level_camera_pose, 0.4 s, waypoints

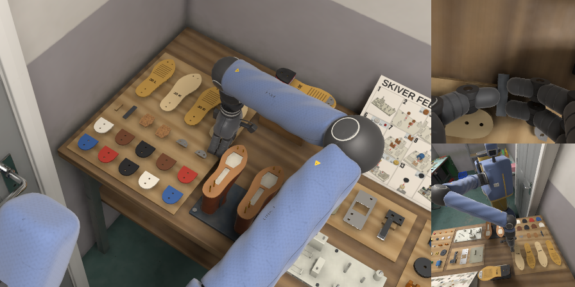R 138 1366 983, 1 100 0, -47 0 -88, 7, tips 0 -16 159, 15 14 160, -15 14 160. Base. Camera 1384, 6 81 59, 100 -8 0
R535842496501600500453500412007t500500500i500500500m500500500 B500500500

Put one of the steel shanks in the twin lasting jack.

R529820485500600500419500442000t500505496i500496498m500495498
